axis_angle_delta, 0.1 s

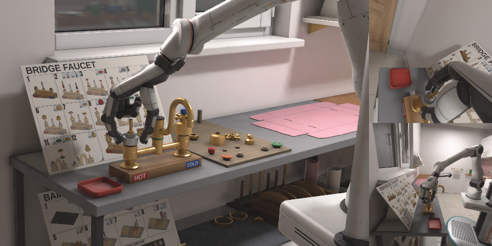R 511 432 111, -2 0 -100, 42 91 -1, 42, tips 22 35 177, 34 98 178, 9 98 178, -14 57 94, -30 56 84. Base. Camera -927 921 559, 88 -39 -26, -39 -92 4

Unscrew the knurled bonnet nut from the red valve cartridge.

position: 0.0 0.1 0.1; rotation: -0.03 -0.06 -1.00 10.5; gripper: 4.2; thumb: 0.0 0.0 0.0; middle: 0.0 0.1 0.0; ring: 0.0 0.0 0.0; little: 0.0 -0.1 0.1
base: 0.0 0.0 0.0
